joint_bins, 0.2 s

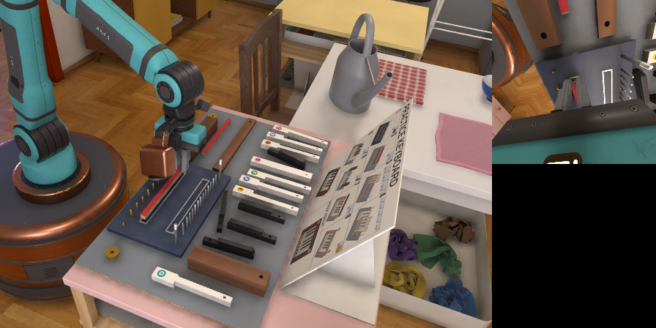R joints 6 5 106 -1 69 77, 684 -69 53, 0 -1 -100, 99 13 0, 11. Camera 1153 -713 731, -32 70 -64, 88 47 8

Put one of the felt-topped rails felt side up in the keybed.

127 129 129 125 127 130 0
